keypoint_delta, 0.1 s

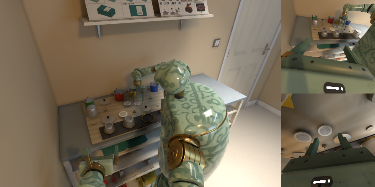R -18 722 1049, 4 92 -40, 99 0 10, 63. L -159 547 430, -7 32 95, 100 -2 8, 110. Base. Camera 1637, 0 53 85, 100 0 0

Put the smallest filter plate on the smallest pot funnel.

R493495483514511517507511553 L500500500 B500500500
